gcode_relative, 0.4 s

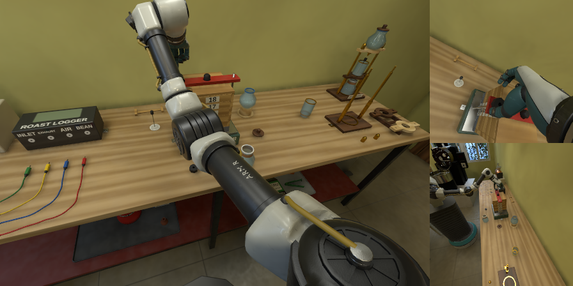R 676 -410 303, 0 -1 -100, 82 -57 0, 61, tips 16 2 124, 24 79 125, 7 79 125, -10 41 66, -21 39 59. Base. Head -42 40. Camera 98 -60 602, 51 -51 -69, -67 -74 6

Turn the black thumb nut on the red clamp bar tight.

G91 G1 X12.6 Y-12.8 Z-1.5 A0.0 B0.0 C0.0 S47.4
M100 (thumb) -0.9 8.9 -0.1
M100 (base) 0.1 0.3 0.1
